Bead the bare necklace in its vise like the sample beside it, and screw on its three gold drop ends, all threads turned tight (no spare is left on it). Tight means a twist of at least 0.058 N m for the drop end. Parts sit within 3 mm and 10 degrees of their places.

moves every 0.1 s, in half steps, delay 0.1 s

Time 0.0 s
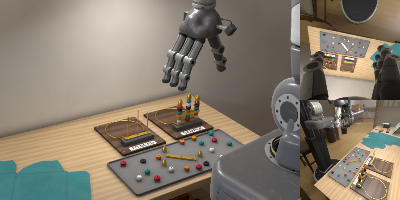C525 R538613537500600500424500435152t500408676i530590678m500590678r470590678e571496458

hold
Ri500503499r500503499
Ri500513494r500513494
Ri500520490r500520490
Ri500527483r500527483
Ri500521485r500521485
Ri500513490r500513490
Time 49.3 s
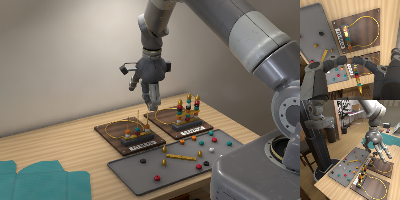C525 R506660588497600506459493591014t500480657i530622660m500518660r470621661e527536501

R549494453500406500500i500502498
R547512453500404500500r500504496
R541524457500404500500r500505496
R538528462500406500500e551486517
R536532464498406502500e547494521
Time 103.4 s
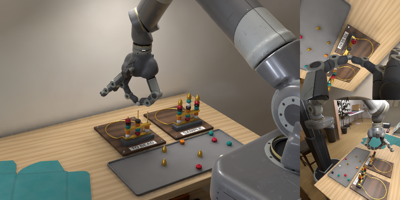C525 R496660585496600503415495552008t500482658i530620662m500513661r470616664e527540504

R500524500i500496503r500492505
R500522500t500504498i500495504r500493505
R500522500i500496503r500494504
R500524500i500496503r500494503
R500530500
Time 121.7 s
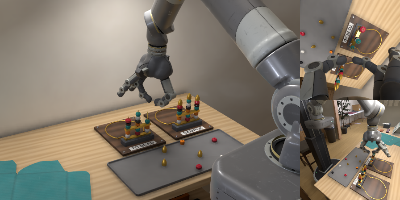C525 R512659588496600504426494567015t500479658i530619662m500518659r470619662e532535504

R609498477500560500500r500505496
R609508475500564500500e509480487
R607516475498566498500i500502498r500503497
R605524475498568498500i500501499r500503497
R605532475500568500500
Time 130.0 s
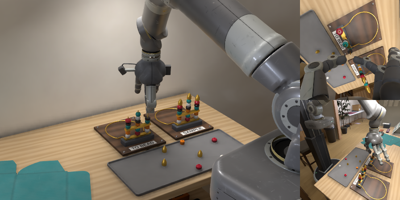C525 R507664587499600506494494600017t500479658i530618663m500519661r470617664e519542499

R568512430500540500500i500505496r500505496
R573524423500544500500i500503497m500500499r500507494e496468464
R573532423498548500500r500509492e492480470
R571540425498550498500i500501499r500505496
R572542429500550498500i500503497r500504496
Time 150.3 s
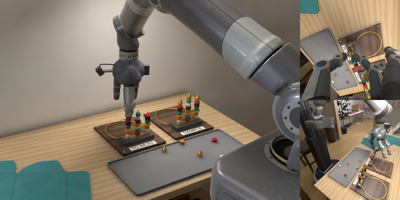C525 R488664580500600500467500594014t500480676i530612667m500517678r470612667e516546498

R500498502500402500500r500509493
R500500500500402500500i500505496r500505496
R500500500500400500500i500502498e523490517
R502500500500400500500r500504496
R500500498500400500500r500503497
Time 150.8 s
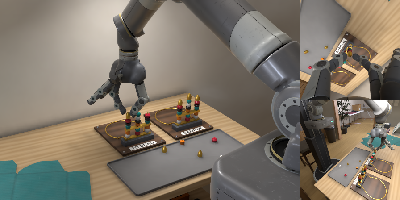C525 R488663580500600500403500526015t500480676i530623658m500518678r470622659e524542503

R500500500500402500500i500501499r500503497
R500500500500402500500r500504496
R500500500500400500500
R502500500500400500500
R502500500500400500500e521500515
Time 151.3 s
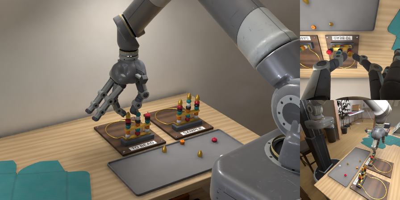C525 R488664580500600500424500435015t500480676i530625657m500518678r470622660e532541509

R500502500500404500500
R498504500500420500500
R500506500500440500500
R502504500500466500500
hold
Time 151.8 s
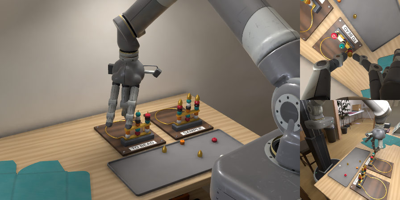C525 R488665580500600500490500401015t500480676i530625657m500518678r470622660e536542512

hold
hold
Rt500505500m500495500r500503497
Rt500506500
Rm500494500
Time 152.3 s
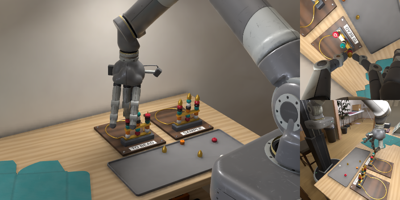C525 R488665580500600500491500400009t500483676i530625657m500515679r470621660e536542512

Rt500501499m500497499
Rt500504498i500496503m500493497r500502499
Rt500505497i500493506m500492496r500497502
R500500500500504500500t500506498i500492506m500491497r500494505
R500500500500524500500i500492506r500492506
R500500500500552500500i500492506r500492506
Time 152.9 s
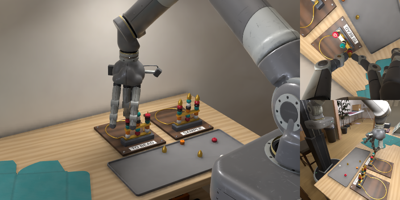C525 R488665579500600500487500401007t500484676i530617663m500514678r470618663e536542512

R500500500500580500500i500492505r500494504
R500500500500600500500i500492505r500493504
R500500500500610500500i500492505r500494504
R500500500500612500500i500493504r500494504
R500500500500612500500i500494504r500495503e462506476
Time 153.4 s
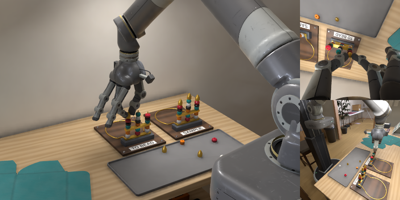C525 R488665579500600500415500447007t500484676i530605671m500514679r470607670e529542507

R500500502500610500500
R500500502500610498500
R500500500500612500500
R502500502500610500500r500499500
R502500500500610500500
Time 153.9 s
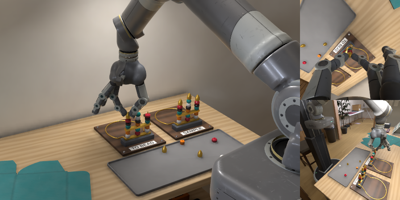C525 R488664580500600500413500550007t500484676i530600674m500514679r470602673e520544501

R502500500500612500500m500491496r500498501e462518476
R502500500500612500500
R500500500500612500500
R502500500500610500500
R502500500500610500500
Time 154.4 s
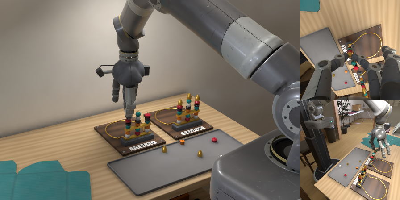C525 R488664580500600500503500600007t500484676i530600674m500514678r470600674e511550495

R502500500500610500500
R502500500500610500500
R502500500500612500500e469534478
R500500500500612500500
R500500498500610498500
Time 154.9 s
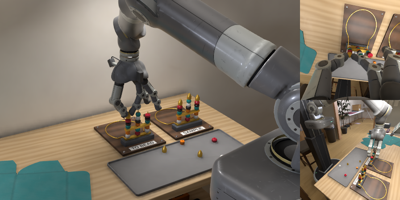C525 R488664580500600500590500544006t500483676i530600674m500513678r470600674e503558489

R500500498500608500500
R500500500500606500500
R500500500500606500500
R500500500500604500500e479540485
R500500500500590500500
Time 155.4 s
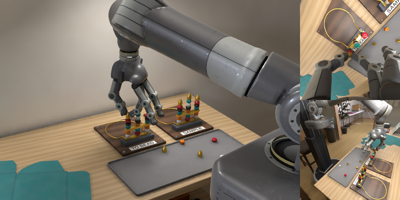C525 R488664580500600500583500444006t500483676i530600674m500513678r470600674e497567485

R500502500500568500500m500493498
R500500500500538500500
R500500500500512500500
R500502500500502500500
hold
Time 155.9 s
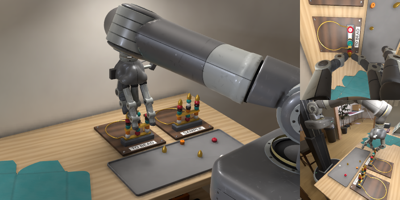C525 R488664579500600500552500414006t500484676i530600674m500513678r470600674e495571484

Rt500505498m500494497
R500498500t500502499m500497499
R500496500500498500500t500499500m500501500
R500496500500480500500t500498500m500502500
R500498500500454500500t500497500m500503500
R502500500500426500500t500496500m500503500
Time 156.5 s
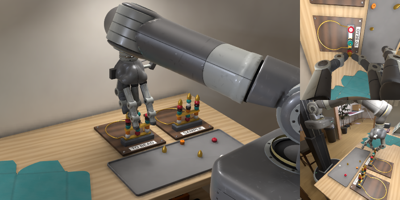C525 R488664579500600500561500421009t500482676i530600674m500515678r470600674e496568485

R502498500500406500500t500498500i500511493m500503500r500511493e515468511
R500496502500396500500i500516490r500516490
R500498502500394500500i500516489r500516489
R500500500500394500500i500513490r500513491
R500500500500392500500i500509493r500510493e521470515
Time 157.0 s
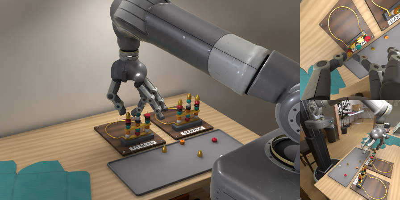C525 R488664580500600500600500503015t500480676i530616664m500518678r470616664e502559489

R500498500500388500500i500506495r500506495
R500498500500388500500
R500500500500390500500r500502498
R500500500500390500500i500504496r500504496
R500500500498390500500i500505496e529478520
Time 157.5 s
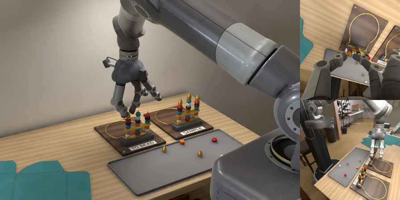C525 R488664580500600501545499589015t500480676i530621661m500518678r470622660e510550494

R500498500498388500500
R500500500500388500500i500503497
R500498500500390500500
R500500500500390500500
R500500500500390500500e527488518
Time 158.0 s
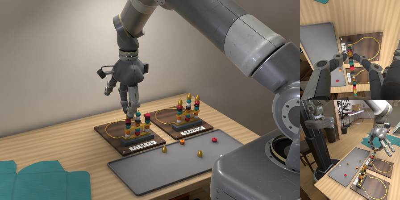C525 R488664580500600500442500581015t500480676i530625656m500518678r470622660e519545500

R500500498500390500500
R500498498500388500500
R502498500500388500500i500499501
R502502500500390500500
R500500500500390500500
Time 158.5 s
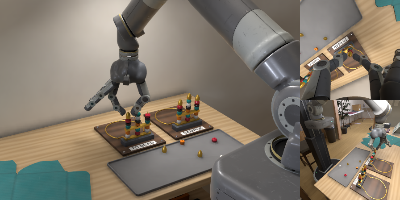C525 R488664580500600500401500487015t500480676i530625657m500518678r470622660e527542506

R500500500500390500500e525498518
R500500500500390500500
R500502500500390500500
R500504500500404500500
R502506500500426500500
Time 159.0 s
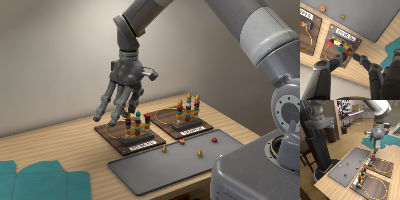C525 R488664580500600500463500407015t500480676i530624657m500518678r470622660e535541511

R500504500500454500500
hold
R500500500500498500500
hold
Rt500502500m500499500r500503497
Rt500506500m500494500
hold
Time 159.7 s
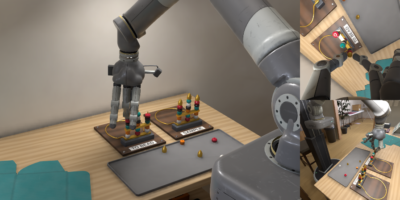C525 R488665580500600500491500400014t500481676i530624657m500518678r470621660e537542512

Rt500506500m500494500
Rt500503498m500496498r500503497
Rt500505497i500495505m500492496r500500499
Ri500493506r500496503
R500500500500516500500t500507498i500493506m500491497r500495504
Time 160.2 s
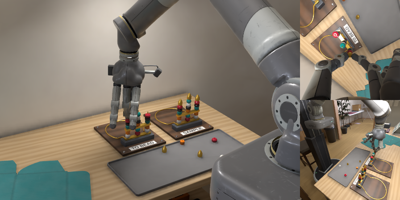C525 R488665580500600500491500400008t500483676i530620661m500514678r470616664e537542512

R500500500500540500500i500492506r500497503
R500500500500568500500i500492506r500499501
R500500500500594500500i500492505r500499501e469500480
R500500500500608500500i500493504
R500500500500612500500i500494503
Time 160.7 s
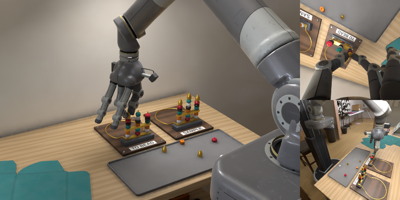C525 R488665580500600500427500431007t500484676i530608669m500514679r470612667e531542508

R500500500500612500500i500493504r500499501
R500500500500612500500
R500500500500610500500
R500500500500610500500
R500500500500610500500i500498501e462514476
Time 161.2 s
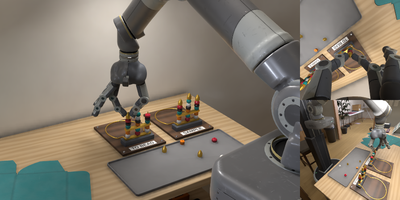C525 R488665580500600500405500532007t500484676i530601673m500515679r470610669e523543503

R500500500500610500500
R500500500500612500500
R500500502500612500500
R500500502500610500500
R500500500500610500500
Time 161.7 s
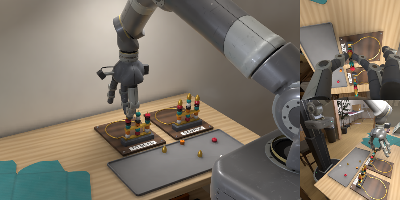C525 R488665580500600500484500599007t500484677i530600674m500514679r470610669e514548497

R502500500500612500500e466524476
R502500500500612500500
R502500500500610500500
R502500500500610500500
R502500500500610500500
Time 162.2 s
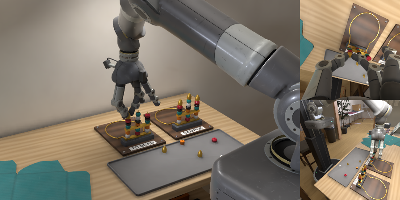C525 R488665580500600500579500561007t500484677i530600674m500514679r470610669e505555491

R502500500500612500500e471536480
R502500500500610500500
R500500500500608498500
R500500500500606498500
R502500500500604500500
